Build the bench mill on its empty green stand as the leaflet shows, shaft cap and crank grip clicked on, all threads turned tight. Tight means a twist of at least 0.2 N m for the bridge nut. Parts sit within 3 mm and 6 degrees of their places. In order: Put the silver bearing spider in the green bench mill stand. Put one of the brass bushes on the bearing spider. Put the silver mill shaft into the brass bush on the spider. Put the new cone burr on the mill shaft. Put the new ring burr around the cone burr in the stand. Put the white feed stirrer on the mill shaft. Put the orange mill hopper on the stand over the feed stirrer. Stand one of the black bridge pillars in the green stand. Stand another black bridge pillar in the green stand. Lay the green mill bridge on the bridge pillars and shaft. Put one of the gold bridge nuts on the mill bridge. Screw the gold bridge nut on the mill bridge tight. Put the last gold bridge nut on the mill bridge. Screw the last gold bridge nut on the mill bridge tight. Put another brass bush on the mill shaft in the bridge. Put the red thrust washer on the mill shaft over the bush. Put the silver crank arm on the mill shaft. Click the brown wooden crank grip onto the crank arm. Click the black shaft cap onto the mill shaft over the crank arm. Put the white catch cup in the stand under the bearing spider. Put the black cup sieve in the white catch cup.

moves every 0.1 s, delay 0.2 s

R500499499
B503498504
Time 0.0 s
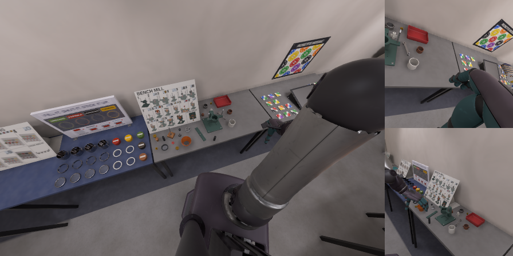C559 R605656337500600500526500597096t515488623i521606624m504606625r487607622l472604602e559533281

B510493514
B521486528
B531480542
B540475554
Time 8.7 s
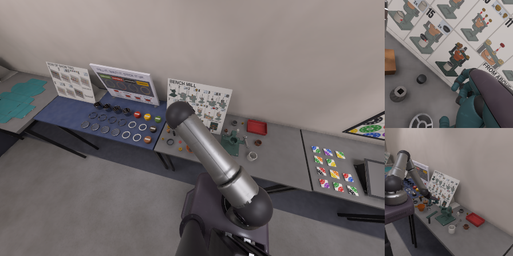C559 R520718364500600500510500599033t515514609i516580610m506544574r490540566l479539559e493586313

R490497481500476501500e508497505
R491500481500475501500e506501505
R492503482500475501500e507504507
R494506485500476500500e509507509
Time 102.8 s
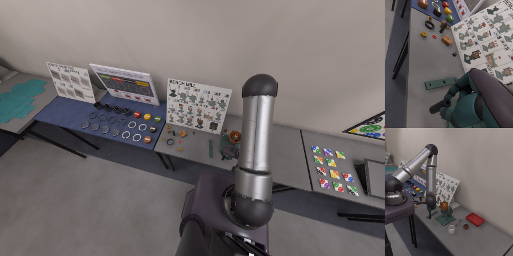C559 R554699319498600503433497574004t515533625i516562626m507544568r490541560l478541554e554571326

R516434523500501500500e484440437
R519435524e486450439
R523436524500502501500e488460443
R527439525
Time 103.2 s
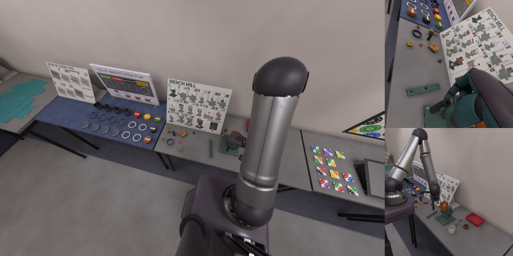C559 R559675328498600503433496575004t515533625i516562626m507544568r490541560l478541554e548543302

R534445525499503501500
R541453526499503501500
R547471523500504501500
R551492518500505501500t502507498r500500499
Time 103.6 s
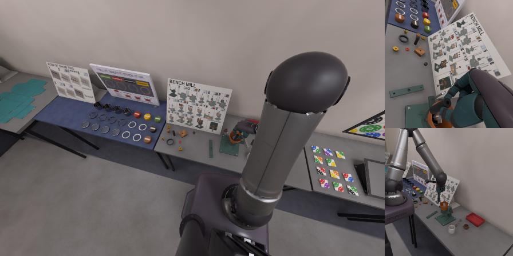C559 R568658335497600503435496576004t515533625i516562626m507544568r490541560l478541554e546536291

R546511511500505501500
R535522506500504501500
R522522501
hold
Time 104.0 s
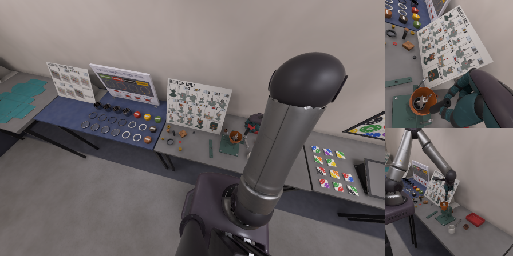C559 R583655341496600502439496579004t515534624i516562626m507544568r490541560l479541554e551538294

hold
R501501499
hold
hold
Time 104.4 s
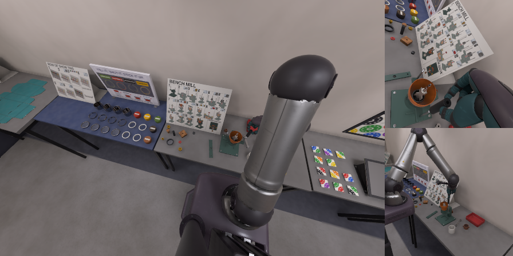C559 R587660341495600503440495580004t515534624i516562626m507544568r490541559l479541554e555543301

hold
R500501498502501501500
R500502498
R501504498502501501500
R500504499
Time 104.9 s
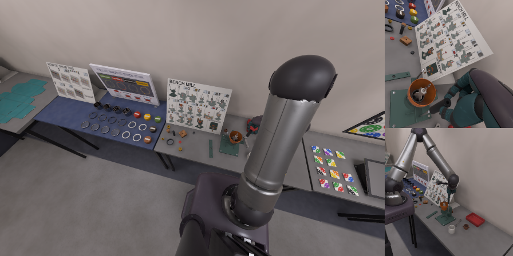C559 R587660341495600504441494580004t515534624i516562626m507544568r490541559l479541554e556543301

R500505499
R500505499
R500505499
hold
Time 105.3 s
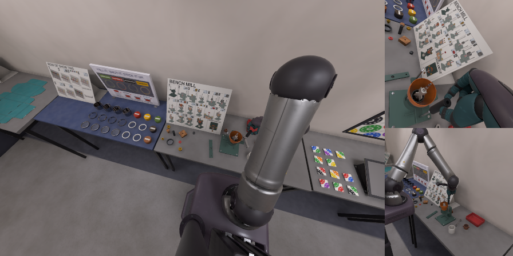C559 R587661341495600505441493580004t515534624i516562626m507544568r490541559l479541554e556544302

hold
hold
hold
R500508498
R500516498
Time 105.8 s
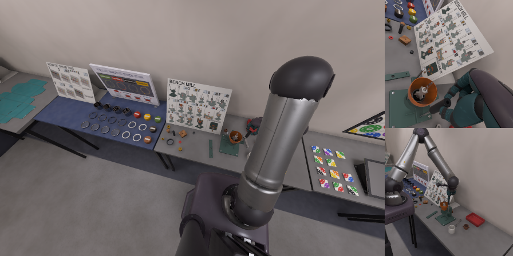C559 R587663342495600505441493581004t515534624i516562626m507544568r490541559l479541554e557545303

R500525498
R501530499
R500533499
R501532499501500500500
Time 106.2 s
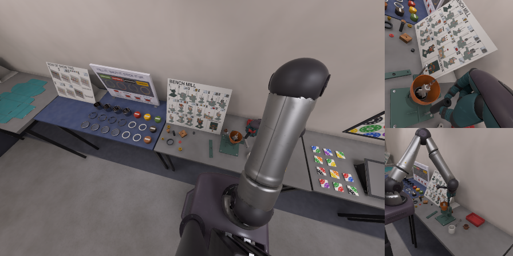C559 R587668341495600505441493580004t516534624i516562626m507544568r490541559l479541554e558547306

R500528499
R500522499
R500517499t501505499i500493498
R500512498
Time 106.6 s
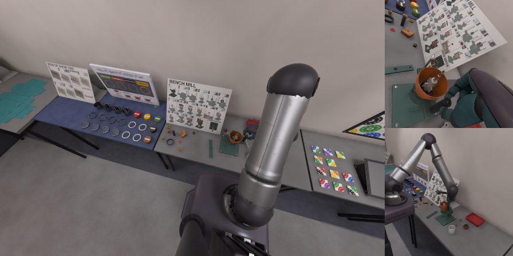C559 R587679341494600505441492580004t516534624i516562626m507544568r490541559l479541554e563555313

R500507499
hold
R500501499
hold
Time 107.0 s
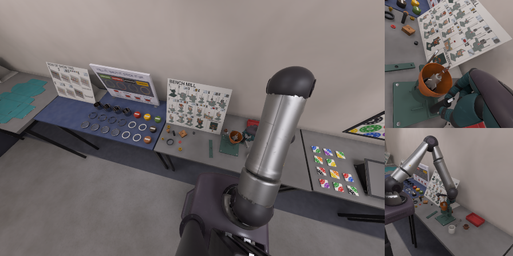C559 R587682341494600505441492580004t516533625i515561626m507544568r490541559l479541554e565557315

hold
Rt500503499i500497499
Rt500499500i500499500
Rt500498500i500502500
Rt500496500i500504500
Rt500494500i500506500m500500502r500500502l500500501
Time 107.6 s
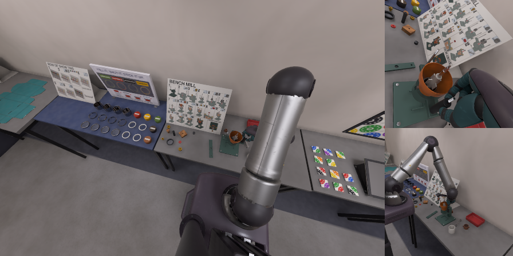C559 R587683341494600505441492580006t516532625i515562626m507544568r490541559l479541554e565558315

Rt500496500i500504500m500499503r500499504l500499503
Ri500501500m500500505r500499505l501498503
Rm500499503l501499504
R500497499m500500502r500500502l500500502
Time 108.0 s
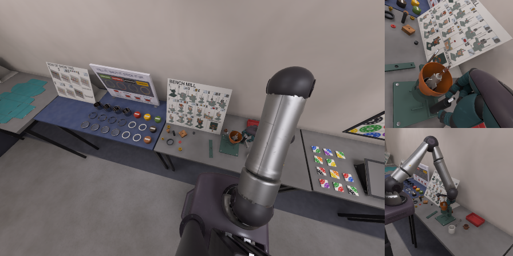C559 R587683341494600505441492580013t516527625i515567626m507543571r490540563l478539556e565558315

R500492499m500500502r500500502l500500502
R500486499t499500500
R500480499
R500477498
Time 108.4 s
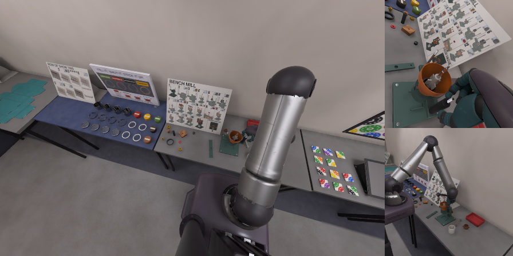C559 R587681341495600506441492580013t516527625i516567626m507543573r490540566l478539559e565557314

R500477499
R500482499
hold
hold
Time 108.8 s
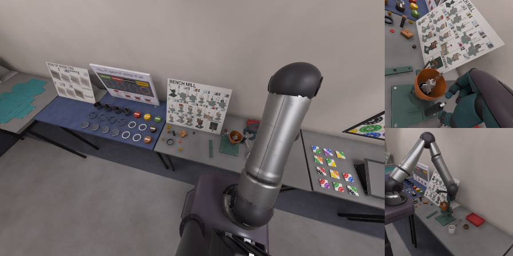C559 R587674341495600506441492580013t515527625i516567626m507543574r490540566l478539559e562552310

hold
R500499499
hold
R499498499t500498500i499502500
R495490500
R487481502
